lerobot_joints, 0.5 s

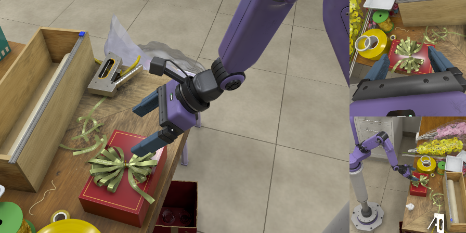R joints -48 74 37 128 120 39 18, 505 28 943, 70 27 -66, 35 -93 0, 94. Camera 311 411 1465, 20 -63 -75, -95 -30 0
{"j1.pos": -47.7, "j2.pos": 73.6, "j3.pos": 36.6, "j4.pos": 127.6, "j5.pos": 119.9, "j6.pos": 38.8, "j7.pos": 18.4, "grip.pos": 100}

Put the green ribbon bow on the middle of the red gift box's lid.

{"done": true}
